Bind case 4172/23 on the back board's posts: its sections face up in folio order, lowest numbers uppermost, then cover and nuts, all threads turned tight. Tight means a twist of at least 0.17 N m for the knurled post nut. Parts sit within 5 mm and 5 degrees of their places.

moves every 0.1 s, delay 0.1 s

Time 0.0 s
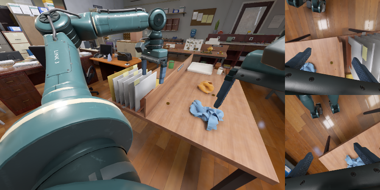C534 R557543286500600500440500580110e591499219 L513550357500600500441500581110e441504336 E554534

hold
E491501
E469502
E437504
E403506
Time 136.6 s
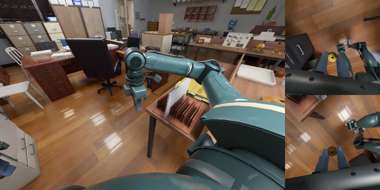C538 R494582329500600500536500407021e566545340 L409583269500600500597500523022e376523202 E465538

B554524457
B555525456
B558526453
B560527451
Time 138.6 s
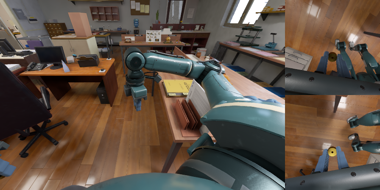C538 R494582329501600500536500407021e566545340 L409583269500600500597500523022e376523202 E465538

B572531443
B570530444
B570531443
B570531444
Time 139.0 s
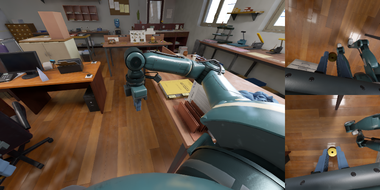C538 R494582329501600500536500407021e566545340 L409583269500600500597500523022e376523202 E465538

B569530445
B567529447
B565529448
B563528449
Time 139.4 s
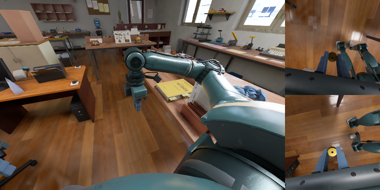C538 R494582329501600500536500407021e566545340 L409583269500600499597500523022e376523202 E465538

B563528450
B561527451
B559526453
B556525455
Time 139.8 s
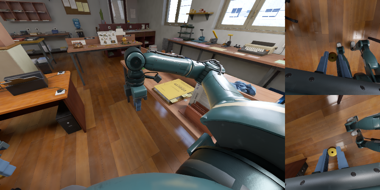C538 R494582329501600500536500407021e567545340 L409583269500600499597500523022e376523202 E465538

B555525456
B552524458
B550523460
B547521462
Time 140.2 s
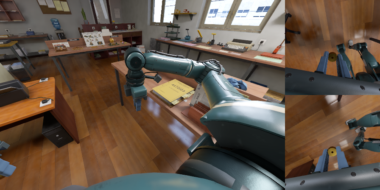C538 R494582329501600500536500407021e567545340 L409583269500600500597500523022e376523202 E465538

B545520464
B542520466
B540519468
B537517470
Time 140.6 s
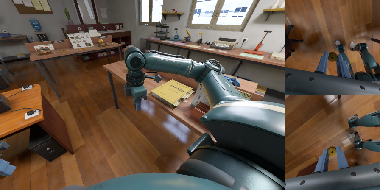C538 R494582329501600500536500407021e567545340 L409583269500600500597500523022e376523202 E465538

B534516472
B530514475
B528513478
B525512480
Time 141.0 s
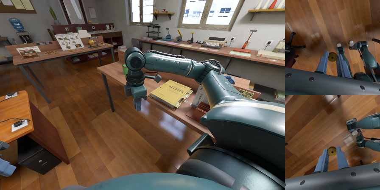C538 R494582329501600500536500407021e566545340 L409583269500600500597500523022e376523202 E465538

B522511482
B518509485
B515507488
B512506490
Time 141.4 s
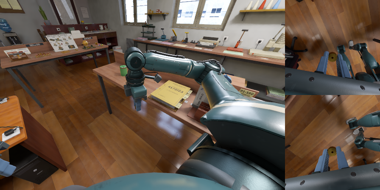C538 R494582329501600500536500407021e567545340 L409583269500600500597500523022e376523202 E465538

B509505492
B506503495
hold
hold
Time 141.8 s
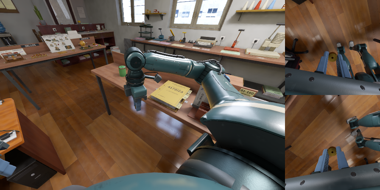C538 R494582329501600500536500407021e567545340 L409583269500600500597500523022e376523202 E465538

hold
hold
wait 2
B501500499
B504502494
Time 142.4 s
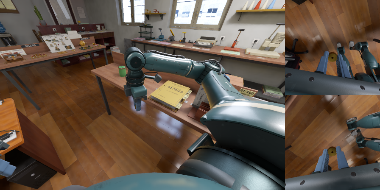C538 R494582329501600500536500407021e566545340 L409583269500600500597500523022e375523202 E465538

B509504487
B516507478
B522509471
B528511463
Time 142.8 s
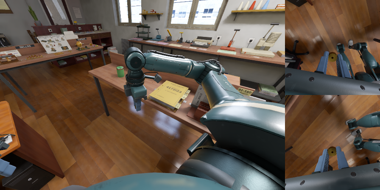C538 R494582329500600500536500407021e566545340 L409583269500600500597500523022e374523205 E465538

B534513455
B539515448
B543517442
B547518437
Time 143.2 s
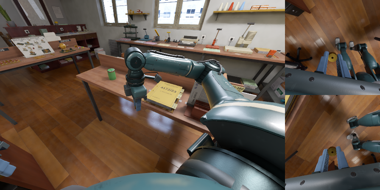C538 R494582329500600500536500407021e567545340 L409583269500600500597500523022e373523206 E465538

B552519431
B555520426
B558521422
B560522420
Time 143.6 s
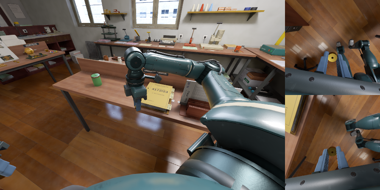C538 R494582329501600500536500407021e567545340 L409583269500600500597500523022e372523208 E465538

B562522418
B563522416
B565523414
B565523414
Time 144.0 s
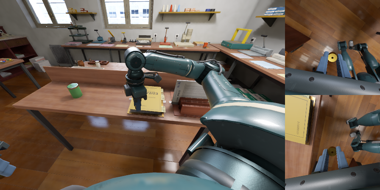C538 R494582329501600500536500407021e567545340 L409583269500600500597500523022e372523208 E465538

B564523415
B563522416
B561522418
B559521421
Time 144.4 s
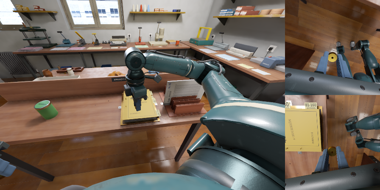C538 R494582329501600500536500407021e567545340 L409583269500600500597500523022e372523208 E465538

B556520425
B554520429
B550519433
B546517439
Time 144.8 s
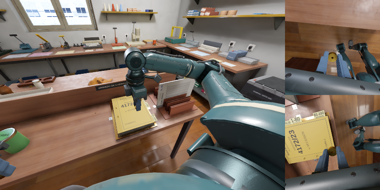C538 R494582329500600500536500407021e567545340 L409583269500600499597500523022e373523207 E465538

B540515445
B535514452
B530512459
B525510466
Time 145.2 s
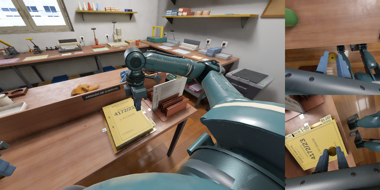C538 R494582329501600500536500407021e567545340 L409583269500600499597500523022e374523205 E465538

B520508474
B514506482
B507504490
hold
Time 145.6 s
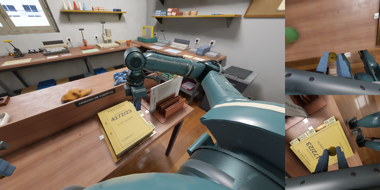C538 R494582329501600500536499407021e567545339 L409583269500600499597500523022e376523202 E465538

hold
hold
hold
hold
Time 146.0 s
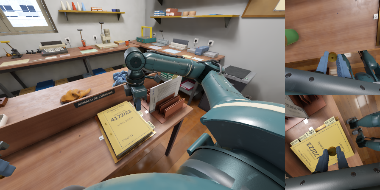C538 R494582329501600500536500407021e566545340 L409583269500600500597500523022e375523202 E465538

hold
R492507498500497499500
R483516497500493499500
R474526494499489500500
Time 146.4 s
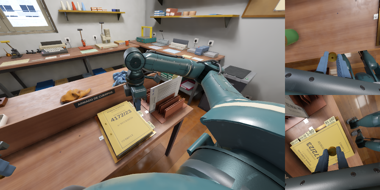C538 R492584328501600500539499408021e562547341 L409583269500600500597500523022e375523202 E465538

R468531491499486501500
R465534487499486503500
R465534486499486504500
R464534485499486504500
